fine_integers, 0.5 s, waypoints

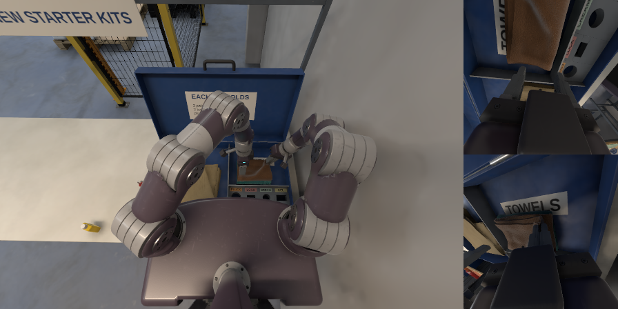R 431 -199 877, 2 40 -92, -6 -92 -40, 4. L 375 -52 930, -14 -1 -99, -99 -1 14, 60. Base. Head 0 62. Camera 8 -2 1749, 47 0 -88, 0 -100 0
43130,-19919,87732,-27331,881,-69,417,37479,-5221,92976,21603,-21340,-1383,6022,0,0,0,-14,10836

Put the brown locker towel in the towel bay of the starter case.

43280,-19906,87356,-27322,742,-30,0,37480,-5211,92974,21602,-21338,-1385,6022,0,1,0,-21,10837
